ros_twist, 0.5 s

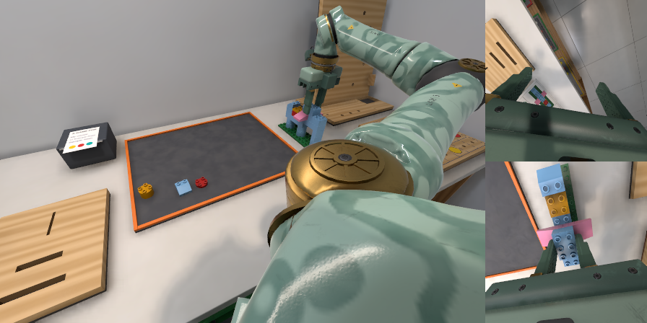R 174 -711 116, 2 -2 -100, -74 -68 0, 31. L 510 110 236, 1 0 -100, 0 100 0, 110. Base. Head -73 39. Camera 207 -82 389, 23 -74 -64, -96 -29 0

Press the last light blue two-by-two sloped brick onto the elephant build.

right_twist: {linear: {x: -0.001, y: 0.000, z: 0.025}, angular: {x: 0.00, y: 0.00, z: 0.00}}
right_gripper: {position: 0.058}
left_twist: {linear: {x: 0.000, y: 0.000, z: 0.000}, angular: {x: 0.00, y: 0.00, z: 0.00}}
left_gripper: {position: 0.110}
cmd_vel: {linear: {x: 0.000, y: 0.000}, angular: {z: 0.000}}
head: {pan: 0.00, tilt: 0.00}
